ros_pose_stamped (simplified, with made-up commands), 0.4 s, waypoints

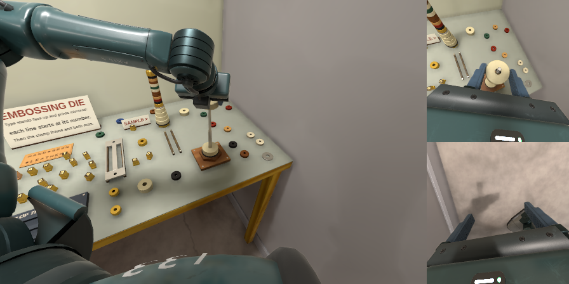R -32 -372 320, -19 -4 -98, -81 58 13, 110. L 497 195 1046, 69 16 -71, 22 -97 0, 50. Base. Head 21 42. Camera 107 30 1274, 69 27 -67, 36 -93 0
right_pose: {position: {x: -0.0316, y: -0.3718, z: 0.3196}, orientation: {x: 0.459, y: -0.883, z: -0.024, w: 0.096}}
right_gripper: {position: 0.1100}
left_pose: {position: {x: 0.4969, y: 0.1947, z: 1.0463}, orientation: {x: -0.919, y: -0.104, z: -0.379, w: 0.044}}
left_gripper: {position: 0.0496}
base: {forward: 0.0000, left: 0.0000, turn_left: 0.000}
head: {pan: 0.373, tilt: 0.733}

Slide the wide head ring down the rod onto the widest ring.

right_pose: {position: {x: -0.0318, y: -0.3723, z: 0.3193}, orientation: {x: 0.459, y: -0.883, z: -0.024, w: 0.096}}
left_pose: {position: {x: 0.4959, y: 0.1946, z: 0.9537}, orientation: {x: -0.919, y: -0.103, z: -0.378, w: 0.044}}
left_gripper: {position: 0.0409}
base: {forward: -0.0002, left: -0.0001, turn_left: 0.000}
head: {pan: 0.372, tilt: 0.731}
